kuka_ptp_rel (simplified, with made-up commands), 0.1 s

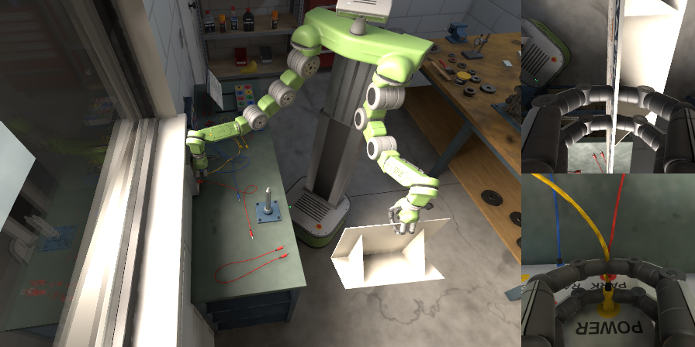R joints 19 40 10 48 139 118 74, 626 -381 112, 3 -2 -100, 67 74 1, 0, tips 18 -5 129, 18 4 129, -18 10 128, -18 -11 129. L joints 46 -18 90 45 110 159 -70, 364 495 240, 1 0 -100, 70 72 1, 0, tips 18 13 129, 18 -2 128, -18 -2 129, -18 13 129. Torso joints 756. Base. Camera 1126 437 1250, -48 -41 -78, -64 77 -1

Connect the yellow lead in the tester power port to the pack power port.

R: PTP_REL {A1 -0.11, A2 -0.98, A3 0.60, A4 0.86, A5 -0.39, A6 0.71, A7 -0.29}
R: GRIP(0.6)
